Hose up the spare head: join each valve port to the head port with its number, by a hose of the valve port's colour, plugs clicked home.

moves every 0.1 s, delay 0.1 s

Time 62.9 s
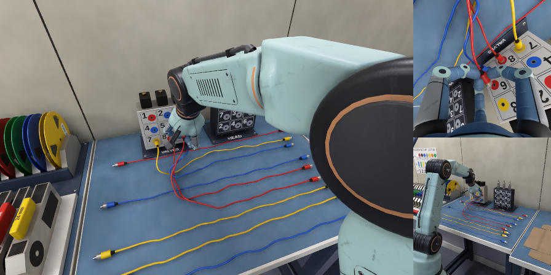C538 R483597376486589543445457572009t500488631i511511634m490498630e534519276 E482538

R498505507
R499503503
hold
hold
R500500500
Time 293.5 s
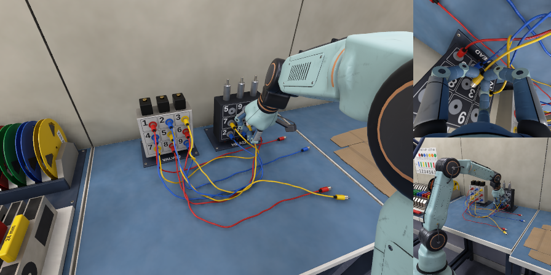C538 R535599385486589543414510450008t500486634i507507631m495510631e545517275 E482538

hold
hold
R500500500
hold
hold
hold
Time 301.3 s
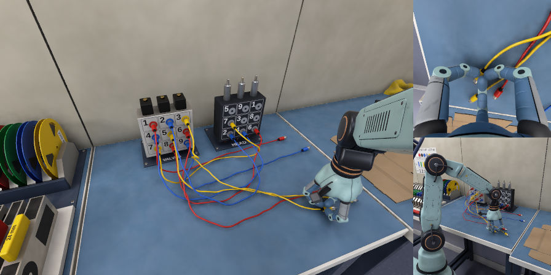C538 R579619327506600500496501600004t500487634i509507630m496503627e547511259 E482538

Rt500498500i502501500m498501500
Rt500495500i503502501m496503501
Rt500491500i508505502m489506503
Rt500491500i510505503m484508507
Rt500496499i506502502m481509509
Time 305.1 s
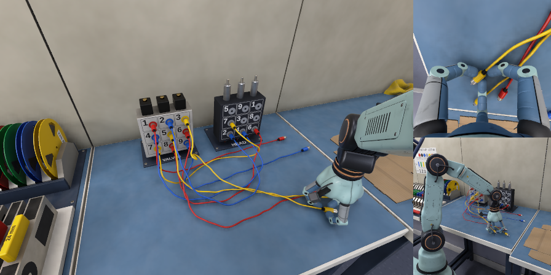C538 R580621327505600499505501600019t500483633i516509633m486509633e547512260 E482538

Rt500514491i485491488m517490487
Rt500521485i477487478m525485476
Rt500522483i477486476m525484474
Rt500520485i480486480m519485479
Rt500517490i484488486m514486486
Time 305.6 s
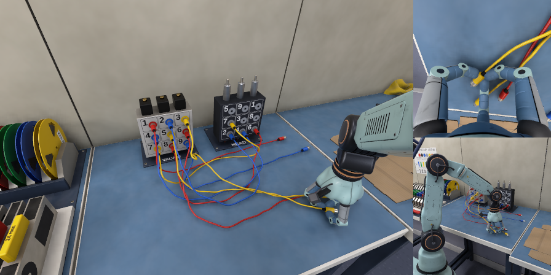C538 R580621326505600499505501600008t500486630i509507629m496508628e547512260 E482538

Rt500515491i485489488m512487488
Rt500516490i485489487
Rt500517489i484489486m513486486
hold
R500494500t500515491i487490489m510488489
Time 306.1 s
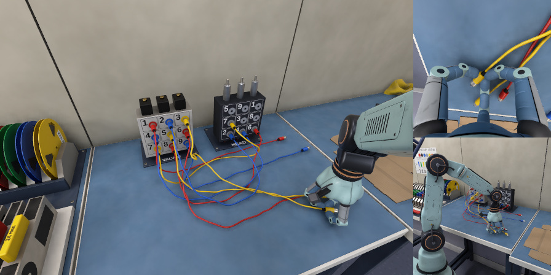C538 R580621326505600499505501600008t500486632i509507629m496509629e547512260 E482538

R500483501500499500500t500512493i490492492m507489492
R497475504501495499500t500511494i492493494m505490494
R490473511503486498500t500510495i493494495m504491495
R484475517504479497500t500510495i494494496m503492496
R482479520504475496500t500509495
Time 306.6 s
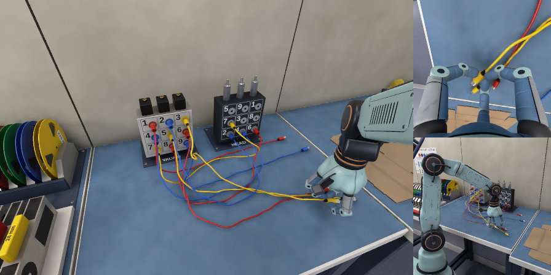C538 R578612329507600502494499600008t500485633i509507630m496509630e545511255 E482538

R482481522504473495500
R482482522505473496500t500510494m504492495
R481483522505473496500t500511494i493494495m505491495
R481484522505473496500
R481486522505473496500
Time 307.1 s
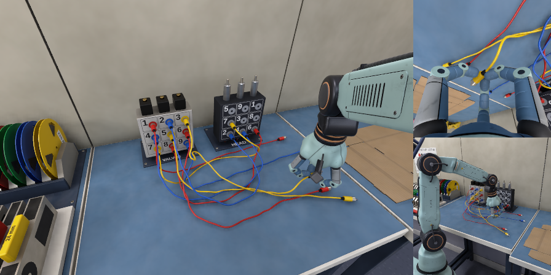C538 R568601341512598514447494585009t500485633i509507630m495509630e544510251 E482538

R482488522505473496500
R482490522505473496500
R482492522505474496500
R482493522505473496500
R482495522505473496500
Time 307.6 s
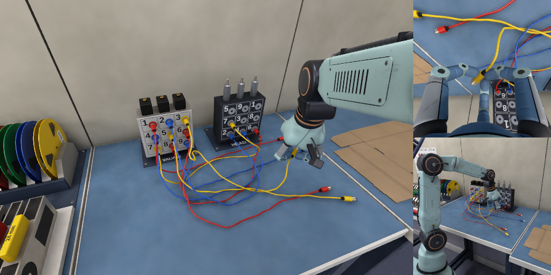C538 R557594355508595530409495541009t500485634i509508631m495509630e545510253 E482538

R482497522505473496500
R482499522505473496500
R482500521505473496500
R482501522505473497500
R482502523505473497500
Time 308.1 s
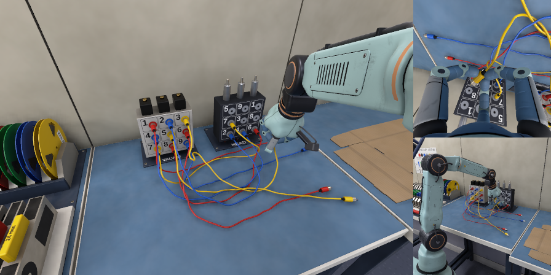C538 R547593366499592539400501496009t500485634i509508631m495509630e545511258 E482538

R482504525505473496500
R482506526505476496500
R485510527504484498500
R489512524502491499500
R493511518
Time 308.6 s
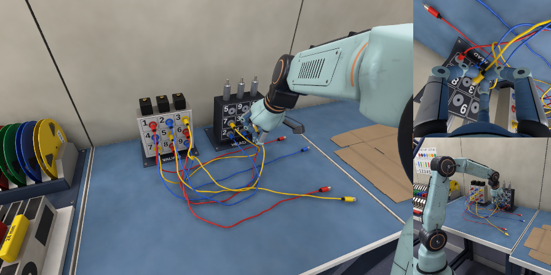C538 R537596380487589543412509454009t500485634i509508631m495509630e546515270 E482538

R496508511501499500500t500508495i496495497m502493497
R498504505
R499502502
hold
hold
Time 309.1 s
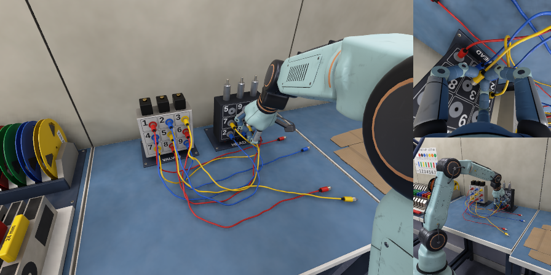C538 R535599386486589543414510451009t500485634i509508631m495509631e545517276 E482538

hold
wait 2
R499500505501497499500
R499500510502494498500
R498500510502495498500
R498500507
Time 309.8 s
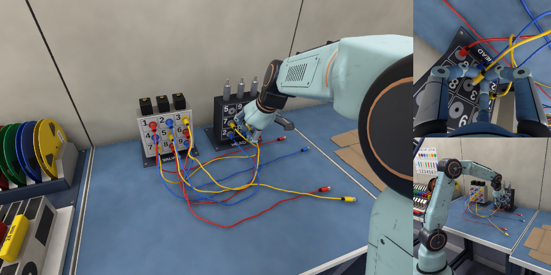C538 R535600388485589544416512447009t500485634i509508631m495509631e545518278 E482538

R498500505
R498500505
R498498504502501501500t500509495i494495496m503492496
R498496503504502503500t500510494i493494495m504492495
R498495502504503504500t500511494i492493494m504491495
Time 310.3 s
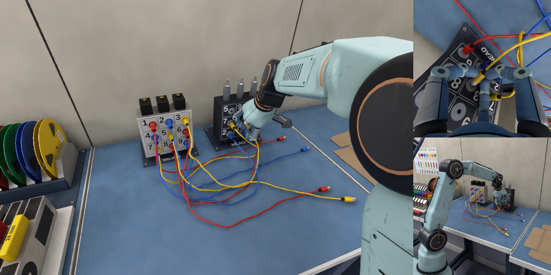C538 R534600391485588545417514446009t500485634i510508631m496509630e545519279 E482538

R497494501505504504500
R497495501506504504500t500511493
R497494501506504505500i491494494m504491494
R497494502506505505500
R497494502506505505500
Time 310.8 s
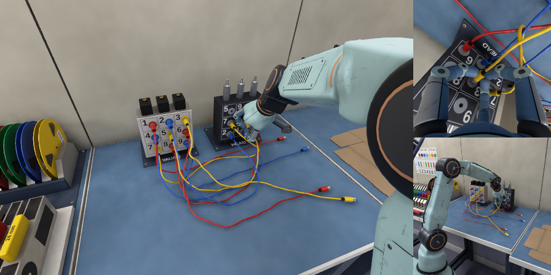C538 R534598390481582555412511454009t500485634i510507631m496509631e545516274 E482538

R497494502507504506500
R497495502507504506500
R498496502505503503500
R499497502502501501500
hold
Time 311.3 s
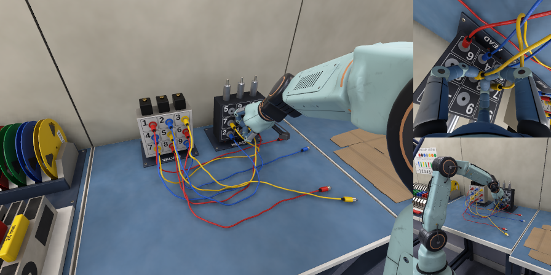C538 R533596390479575563408507461009t500484634i509507630m496509631e545515271 E482538

hold
R499498502t500514491i490492493m507489491
R498498503t500520484i482487484m515485482
R497498502t500525479i476484476m520482473
R496498502
Rt500526478
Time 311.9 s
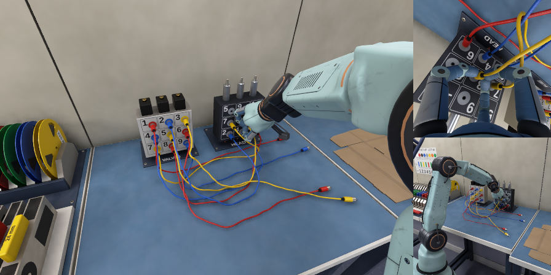C538 R533596390479574563408507462008t500484634i509506630m497508630e545515270 E482538

Rm520482474
hold
hold
hold
R497499503499500499500
R496499505
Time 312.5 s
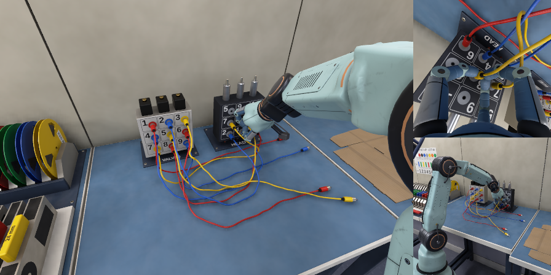C538 R533596390480575563408507462008t500484635i509506630m498508630e545515271 E482538

R495499508500499500500
R494499511
R493499513
R494498512
R493499513
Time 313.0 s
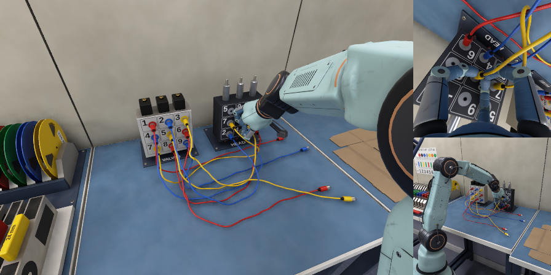C538 R532596392480576562408506462008t500484635i510506630m498508630e545516273 E482538

hold
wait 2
R495499507
R497499502
R497499500
R497499499
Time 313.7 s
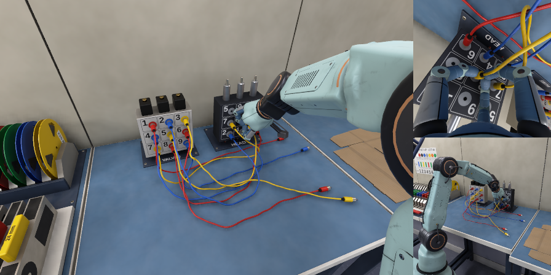C538 R532596391480575563408507462008t500484635i510506630m498508630e545515271 E482538

hold
R497499500
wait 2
Rt500525480i477487479m518485477
Rt500514489i488493491m507492490
Rt500500497i503502500m491502500
Rt500494499i509505503m485505502
Rt500494498i511505503
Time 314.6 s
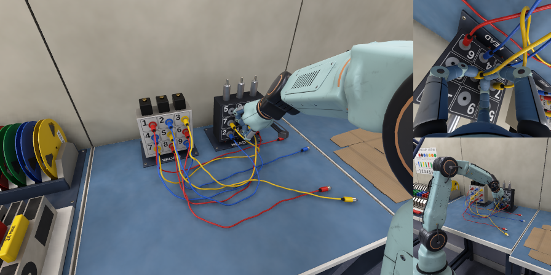C538 R532596391480575563408507462013t500481634i511507630m493509630e545515271 E482538

R499499499i510505503m488503503
Ri504502501m488503503
Rt500500499i502501501m488502504
Rt500501500m488502504
Rm487501504
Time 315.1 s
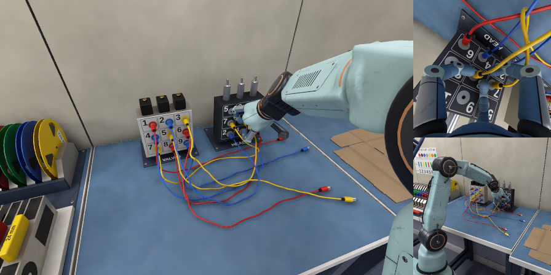C538 R532596391479575563408507461026t500478632i520511633m487511630e545515271 E482538

R499498501i499500500m486501504
R500497499499501499500m486501505
R503493494497501499500m486500505
R506487486494501499500m487499505
R512486477492507500500
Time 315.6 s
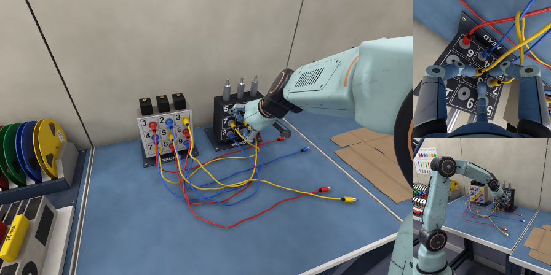C538 R533593388480577561408507461031t500479633i519511633m476512634e545515269 E482538

R521490471490516502500m503499499
R528496470490522503500m509500497
R530501472491526504500
R530504474491528505500m506500498
R530505474491528506500
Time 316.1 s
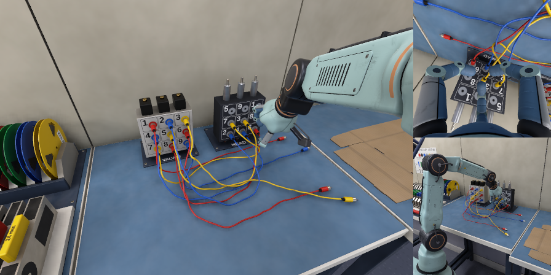C538 R546591373495585552400497496029t500479633i519511633m479511633e545511258 E482538

R530505475491528506500
R531507474491528505500
R531508474491528505500
R531509474491528506500
R530510475491528506500
